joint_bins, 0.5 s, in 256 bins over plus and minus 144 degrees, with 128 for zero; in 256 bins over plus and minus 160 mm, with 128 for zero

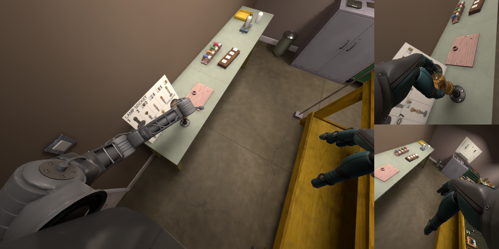R joints 104 60 -69 131 82 -98 69, 421 -184 1467, 0 0 -100, 100 0 0, 96, tips 15 -12 123, 21 106 124, 4 106 125, -13 107 122. L joints 17 22 -24 97 -8 -91 69, 555 292 1051, -1 0 -100, -67 -74 0, 48, tips 15 -16 125, 24 -78 126, 6 -79 125, -10 -40 66. Torso joints 604. Base. Camera 210 35 1746, 35 24 -90, 57 -82 0

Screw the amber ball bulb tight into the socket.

128 128 128 128 128 128 128 255 128 128 128 128 128 128 128 128 128 128 128 128 125 142 127 132 153 151 98 76 129 115 126 127 135 127 128 134 127 128 128 126 129 128 128 128
